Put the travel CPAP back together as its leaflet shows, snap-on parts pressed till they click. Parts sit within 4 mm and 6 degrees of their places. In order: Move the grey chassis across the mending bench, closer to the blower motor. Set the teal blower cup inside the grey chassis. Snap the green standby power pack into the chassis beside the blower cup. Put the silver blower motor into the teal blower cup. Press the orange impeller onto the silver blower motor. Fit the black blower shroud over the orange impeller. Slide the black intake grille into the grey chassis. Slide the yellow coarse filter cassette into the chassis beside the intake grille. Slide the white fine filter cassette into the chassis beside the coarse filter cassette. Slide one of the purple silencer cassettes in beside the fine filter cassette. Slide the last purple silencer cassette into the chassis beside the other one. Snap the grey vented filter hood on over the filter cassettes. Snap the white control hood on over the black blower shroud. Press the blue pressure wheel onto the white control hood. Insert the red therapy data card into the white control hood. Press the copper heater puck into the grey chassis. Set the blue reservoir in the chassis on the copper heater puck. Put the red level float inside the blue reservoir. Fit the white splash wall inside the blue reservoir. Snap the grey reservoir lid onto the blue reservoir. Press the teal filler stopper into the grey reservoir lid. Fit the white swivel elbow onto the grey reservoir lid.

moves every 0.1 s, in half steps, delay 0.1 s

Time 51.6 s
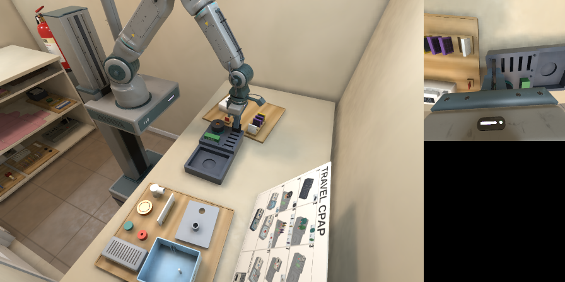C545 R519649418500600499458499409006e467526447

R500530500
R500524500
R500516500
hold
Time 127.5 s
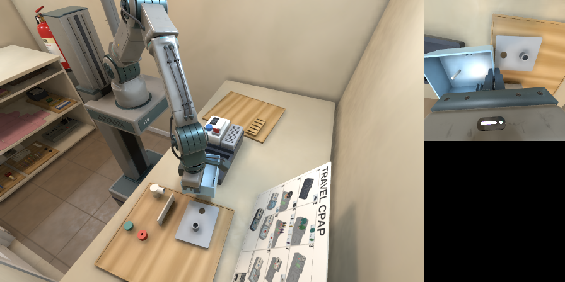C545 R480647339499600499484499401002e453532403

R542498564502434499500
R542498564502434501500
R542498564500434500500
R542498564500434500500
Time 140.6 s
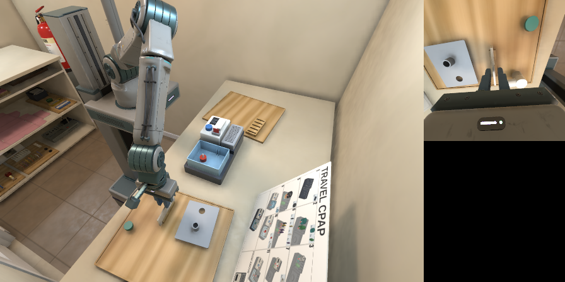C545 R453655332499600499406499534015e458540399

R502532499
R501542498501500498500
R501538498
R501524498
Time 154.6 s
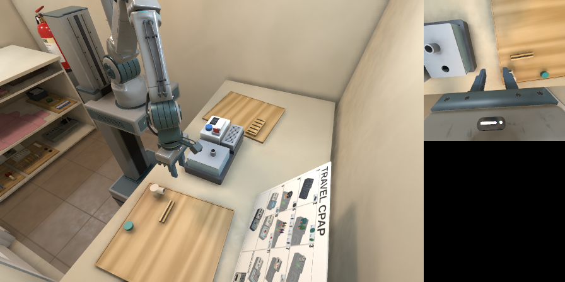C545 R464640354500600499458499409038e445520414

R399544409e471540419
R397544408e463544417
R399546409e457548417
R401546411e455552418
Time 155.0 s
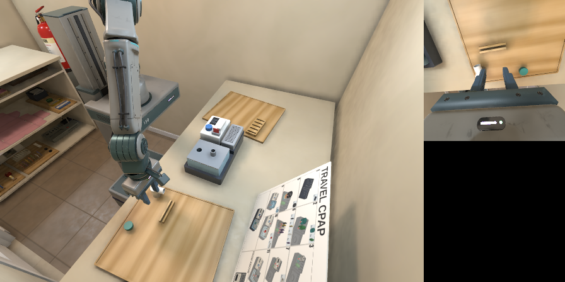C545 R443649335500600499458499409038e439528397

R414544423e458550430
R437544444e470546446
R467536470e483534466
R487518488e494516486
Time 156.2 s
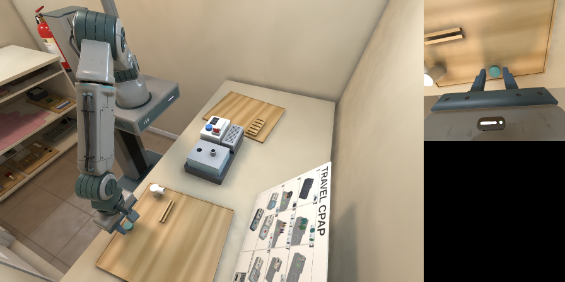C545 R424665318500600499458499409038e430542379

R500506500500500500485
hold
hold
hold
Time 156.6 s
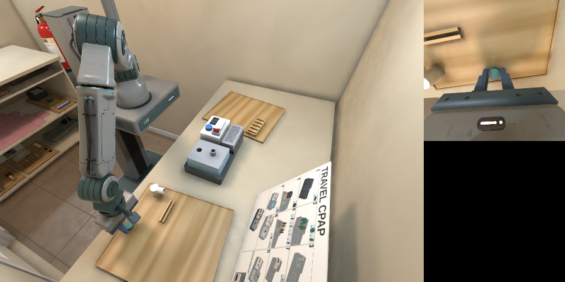C545 R424667319500600499458499409027e430544378

R500494500
R501470502
R508446509
R532436540
R560444573
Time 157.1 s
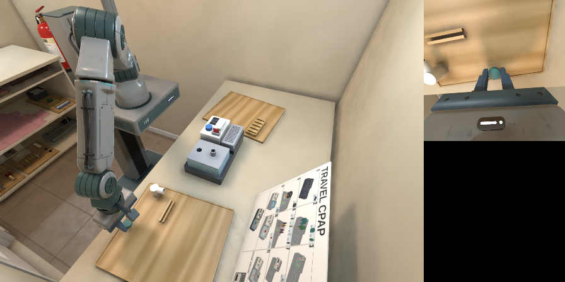C545 R425661319500600499458499409027e430540381

R580456598e546440578
R586468606502498501500
R586474608
R586476608
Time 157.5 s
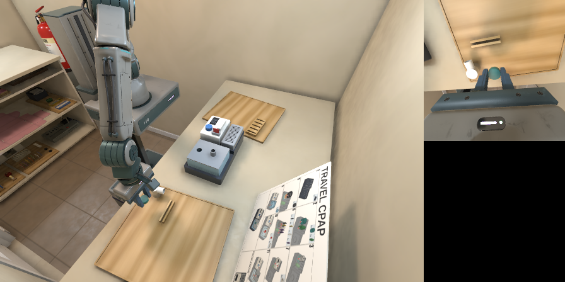C545 R437653334501600499458499409027e437528395

R586474608
R588474608
R586474608
R586476608
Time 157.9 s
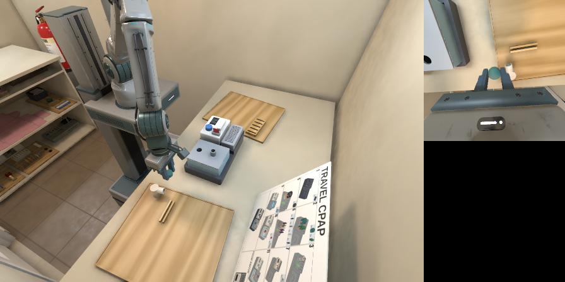C545 R455648355501600499459499409027e444520412

R586476606501500502500e526480584
R582480600e523486579
R563500578e523498552
R538520550e521508521
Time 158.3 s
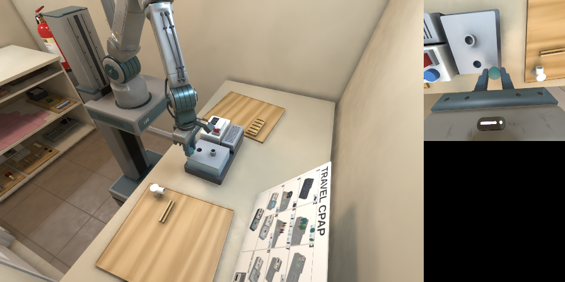C545 R475642379500600499459499409027e449515428

R517526521
R507518506
R500508500
hold
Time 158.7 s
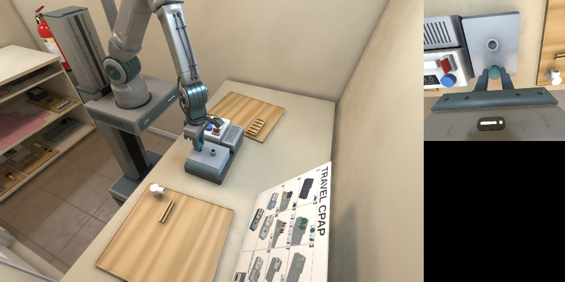C545 R480646386500600499459499409027e452517431

hold
hold
R501502498500500500490
R501504498
R500510500
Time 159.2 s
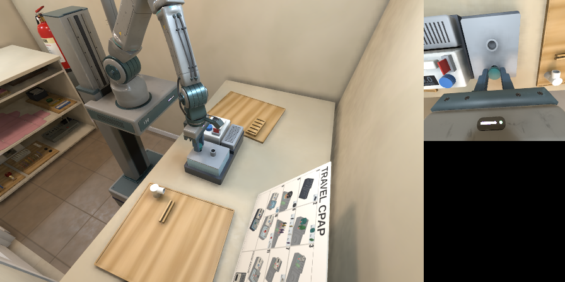C545 R480647385500600499459499409026e452517430

R500512500
R498514499
R500512500
R500514500
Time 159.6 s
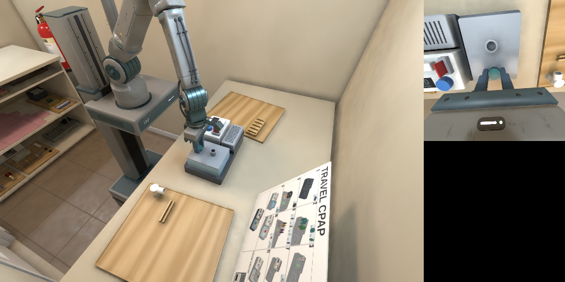C545 R480649385500600500459500409026e453518429

R500520500
R500528500
R499534502500500500500
R499536502
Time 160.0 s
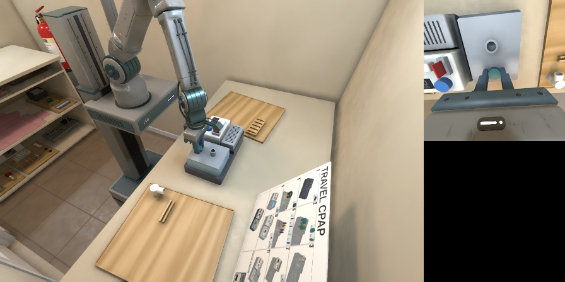C545 R480650385501600499459500409026e454519428

R499534502
R499518502
R499504502
R499500502
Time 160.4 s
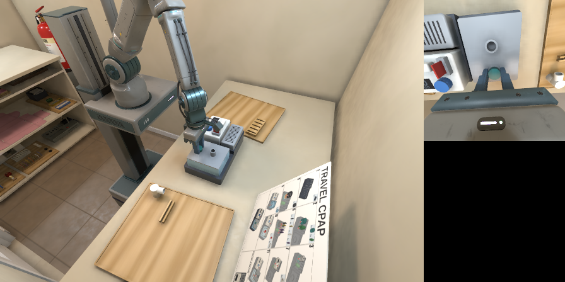C545 R480650385501600499459499409026e454519428

hold
hold
hold
hold
R500500500500500500512
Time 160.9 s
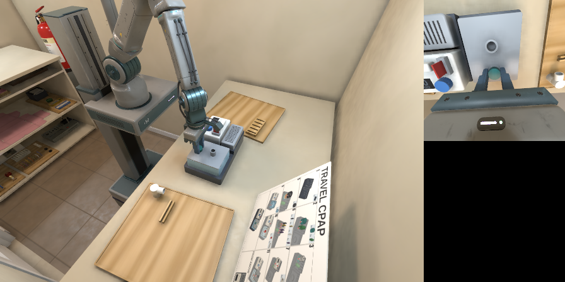C545 R480649385501600499459499409026e453519429

hold
hold
R500482500
R499460498
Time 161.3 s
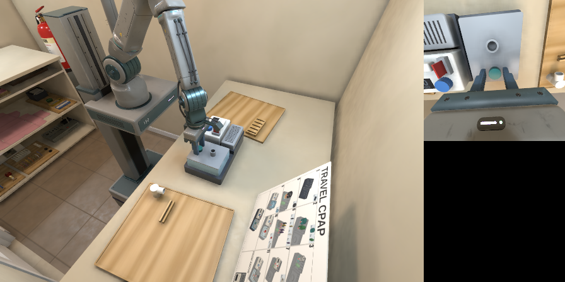C545 R480649386501600499459499409038e453518429

R485456485500498500500
R468470468500496500500
R440494439499492502500
R417514418500488500505
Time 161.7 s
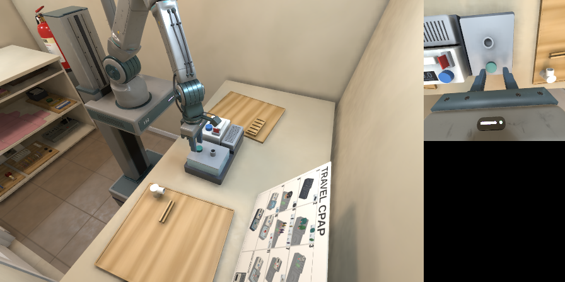C545 R477642383501600499460499408038e448515430

R402526405500484500500
R399528402500484500500e473520419
R401528403500486500500e473524419
R404528406500486500500
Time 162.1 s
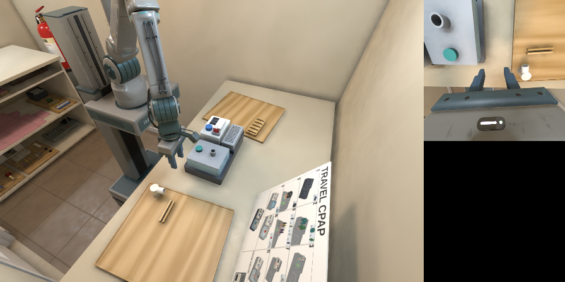C545 R458646365500600499469499405043e443517416

R420532423500488500500
R445534447498492499500
R474526476
R492512491
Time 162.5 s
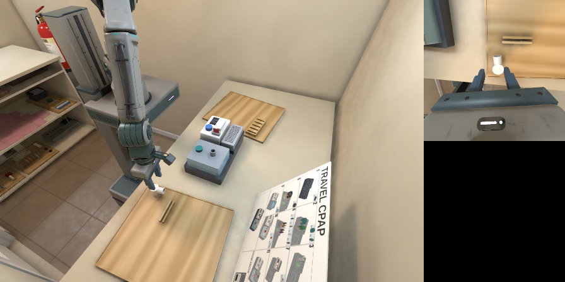C545 R442653350500600500477500403043e437523401

hold
hold
hold
R499520502
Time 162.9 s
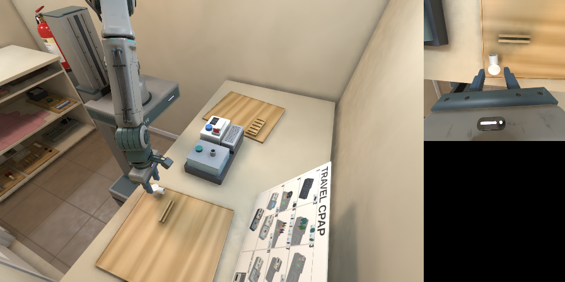C545 R441654349500600499477499403043e436524400

R499540502501500502500
R499554502
R500548500
R500530500
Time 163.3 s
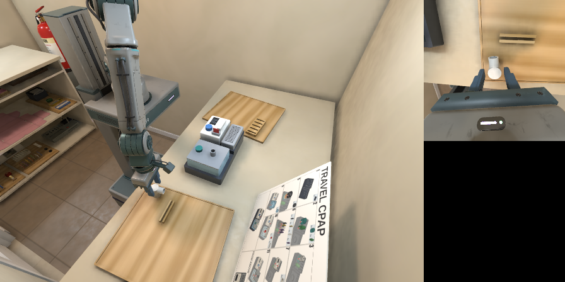C545 R441661349499600500477500403043e438528396

R500510500500500500482
hold
hold
R500500500
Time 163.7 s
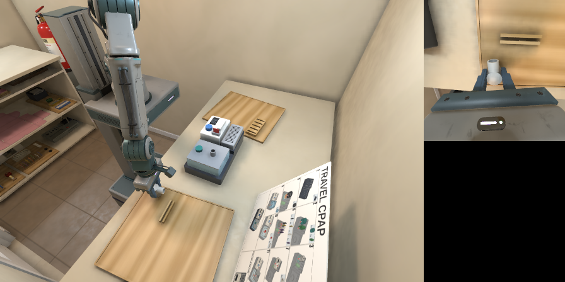C545 R441665349499600500477500403030e438530394

R502496501
R502472501
R505446504500502500500
R518436511498516499500
R534444520500532500500
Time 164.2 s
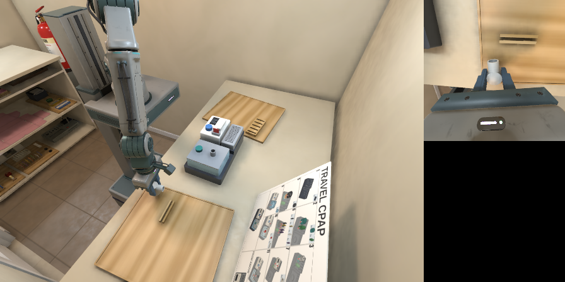C545 R441659349499600500476499403030e438527397

R551458531502550501500
R560468536502560501500
R566472540499564502500e551492562
R566472540499566502500e550494566
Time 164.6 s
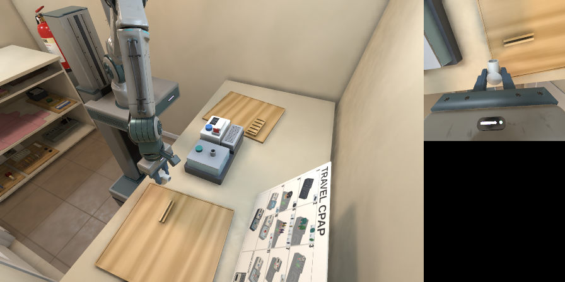C545 R451650354499600500448499415030e443522408

R568472540500566500500e544496565
R568470540500566500500
R566470540500566500500
R567472542500566500500
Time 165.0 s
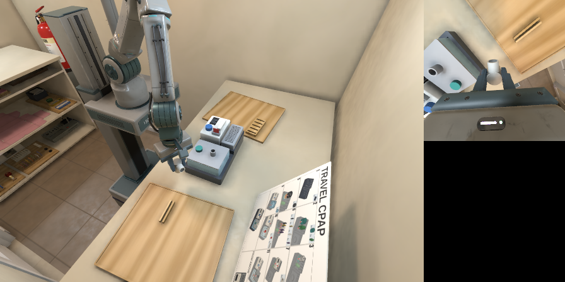C545 R464644362499600499415499447030e453521421

R566472540500566500500
R566472540500566500500
R566472540500566500500
R566472540501566498500
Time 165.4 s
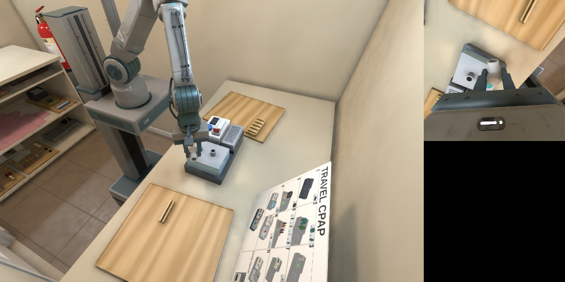C545 R478638370499600499400499490030e459521433

R557476533501566498500
R546486528500562500500e529516544
R536510521500540500500e531522530
R529530516500518500500
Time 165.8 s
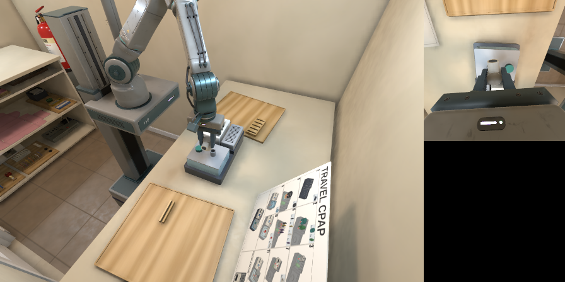C545 R489633377500600499406500535030e464523443

R514530508
R505516504
R499506502
R500504500
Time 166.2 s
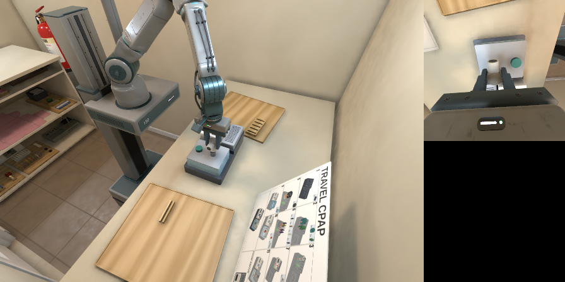C545 R493638380500600499409500542030e468526445

hold
hold
hold
R499502498
R497504495498498499500
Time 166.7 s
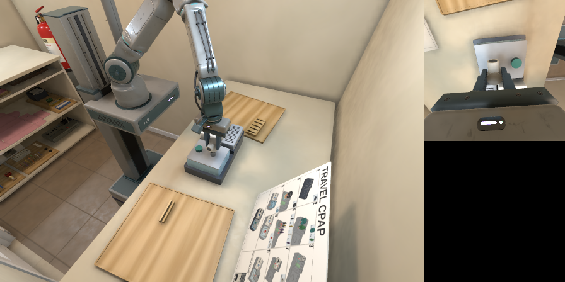C545 R493638380500600499409500542030e468526445

R497504495
R499504498
R501504498
R502506499
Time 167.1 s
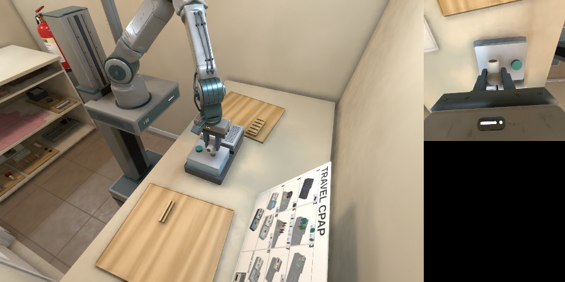C545 R493639379500600498409501541030e468527444

R502504501
R501502502
R499500504
R497500503
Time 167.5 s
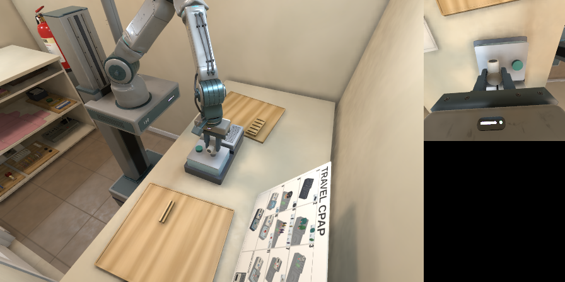C545 R493640379500600498409501541030e469527444

R496500499
hold
R501500496
hold
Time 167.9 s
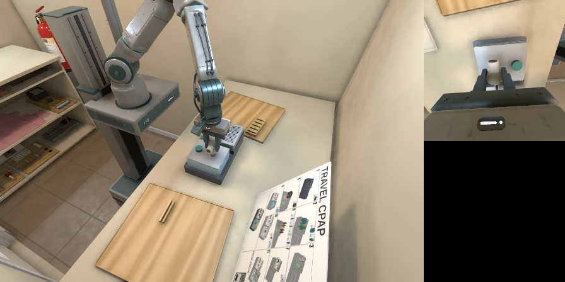C545 R493640379500600498409501541030e468527444

R502504501
R499506502
hold
hold
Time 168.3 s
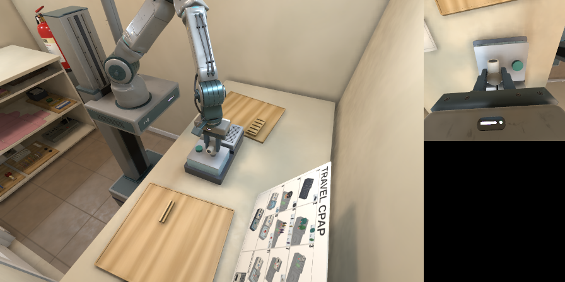C545 R493641379500600498409501541030e469527444

hold
R500512500500500500490
R500522500
R500524500
R500518500
